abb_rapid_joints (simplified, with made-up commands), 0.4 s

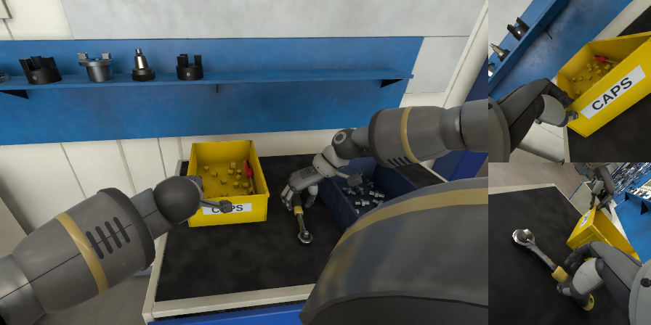R joints 87 107 -89 97 139 -44 -83, 451 -537 832, 3 -2 -100, 74 68 0, 33, tips 13 17 104, 20 62 105, 5 62 105, -9 34 53, -19 34 48. L joints 105 -15 -95 73 -149 51 -117, 622 -340 881, 22 -22 -95, -67 67 -31, 0, tips 12 -33 104, 20 -44 106, 4 -44 105, -9 -36 47, -18 -35 42. Torso joints 149. Camera 269 -71 1262, 53 -67 -53, -78 -62 0
T_ROB_R: MoveAbsJ [86.9,107.5,-89.3,97.0,139.4,-44.0,-82.8], v10, fine, tool0;
T_ROB_R: g_MoveTo 33.2;
T_ROB_R: Set_thumb [12.6,16.5,104.3];
T_ROB_R: Set_index [19.6,62.3,105.2];
T_ROB_R: Set_middle [4.9,62.4,104.8];
T_ROB_R: Set_ring [-8.7,34.0,53.1];
T_ROB_R: Set_little [-18.7,33.9,47.8];
T_ROB_L: MoveAbsJ [105.2,-15.4,-94.5,72.6,-148.6,50.7,-116.7], v10, fine, tool0;
T_ROB_L: g_MoveTo 0.0;
T_ROB_L: Set_thumb [12.4,-33.2,104.0];
T_ROB_L: Set_index [19.9,-43.7,105.8];
T_ROB_L: Set_middle [4.4,-44.1,105.2];
T_ROB_L: Set_ring [-8.8,-35.9,46.8];
T_ROB_L: Set_little [-18.4,-35.3,42.4];
Set_torso [149.0];

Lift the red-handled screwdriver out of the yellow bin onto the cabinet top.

T_ROB_R: MoveAbsJ [86.1,111.5,-75.2,98.9,134.7,-54.2,-71.8], v300, fine, tool0;
T_ROB_R: g_MoveTo 56.4;
T_ROB_R: Set_thumb [12.5,3.3,104.4];
T_ROB_R: Set_index [19.7,74.8,105.2];
T_ROB_R: Set_middle [4.9,74.2,104.8];
T_ROB_R: Set_ring [-8.5,34.2,54.6];
T_ROB_R: Set_little [-17.5,33.6,49.6];
T_ROB_L: MoveAbsJ [105.1,-15.4,-94.6,72.5,-148.9,50.6,-116.6], v10, fine, tool0;
T_ROB_L: Set_thumb [16.8,-62.9,87.7];
T_ROB_L: Set_index [15.2,-26.2,97.1];
T_ROB_L: Set_middle [4.1,-29.7,96.3];
T_ROB_L: Set_ring [-8.5,-35.6,47.0];
T_ROB_L: Set_little [-18.1,-35.3,42.4];
